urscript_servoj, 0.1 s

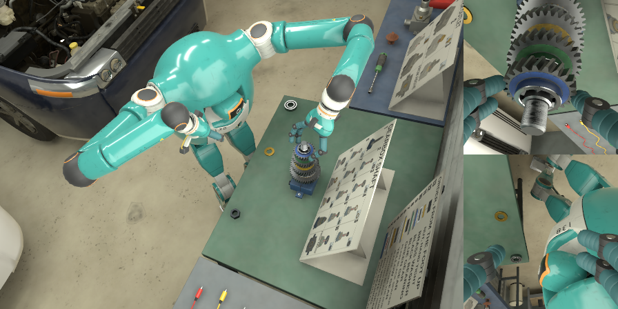R joints 111 84 -53 130 140 -85 -130, 277 -131 1075, -29 34 -89, -86 -50 8, 67, tips 0 -42 146, 12 42 147, -12 41 147. L joints 107 68 -66 103 -60 76 57, 473 88 1003, -11 -46 -88, 99 -5 -10, 64, tips 0 37 145, 12 -40 148, -12 -49 147. Torso joints 415. Base. Camera 984 -316 1907, -57 19 -80, 54 82 -19
servoj([1.9374, 1.4652, -0.9230, 2.2767, 2.4458, -1.4826, -2.2753]) # right
rq_move(120) # right
set_thumb([0.000, -0.042, 0.146]) # right
set_index([0.012, 0.042, 0.147]) # right
set_middle([-0.012, 0.041, 0.147]) # right
servoj([1.8659, 1.1910, -1.1587, 1.7903, -1.0495, 1.3298, 0.9962]) # left
rq_move(125) # left
set_thumb([0.000, 0.037, 0.145]) # left
set_index([0.012, -0.040, 0.148]) # left
set_middle([-0.012, -0.049, 0.147]) # left
set_torso([0.415])
set_base([0.000, 0.000, 0.0000])

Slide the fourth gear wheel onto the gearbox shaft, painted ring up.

servoj([1.9368, 1.4660, -0.9228, 2.2776, 2.4460, -1.4820, -2.2754]) # right
set_index([0.012, 0.042, 0.146]) # right
set_middle([-0.012, 0.042, 0.146]) # right
servoj([1.8495, 1.1918, -1.1632, 1.8013, -1.0625, 1.3136, 0.9944]) # left
rq_move(154) # left
set_thumb([0.000, 0.022, 0.142]) # left
set_index([0.012, -0.020, 0.144]) # left
